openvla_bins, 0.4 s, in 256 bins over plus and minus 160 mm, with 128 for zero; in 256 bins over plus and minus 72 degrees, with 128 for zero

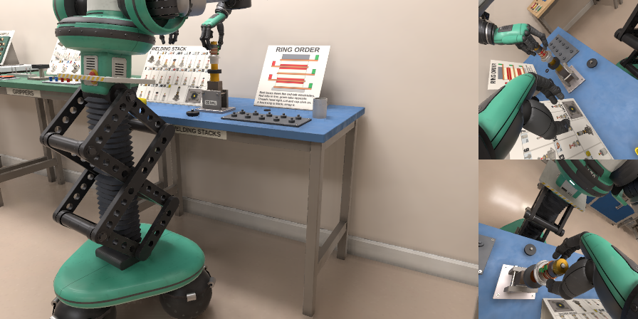R -105 -467 1604, 1 95 30, -76 20 -62, 38, tips 15 20 124, 24 73 126, 6 73 125, -10 40 62, -22 40 56. L -322 -531 1739, 1 96 30, -79 -18 59, 36, tips 15 -21 124, 24 -73 126, 6 -72 125, -10 -40 66, -21 -39 60. Base. Camera 1049, -1 -95 -30

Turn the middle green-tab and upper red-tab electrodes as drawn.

128 136 130 128 117 125 89 128 130 128 128 125 127 128 126 128 128 128 128 128 128 129 128 128 128 128 128 128 96 128 128 128 128 128 128 128 128 128 128 128 128 128 128 128 128 128 128
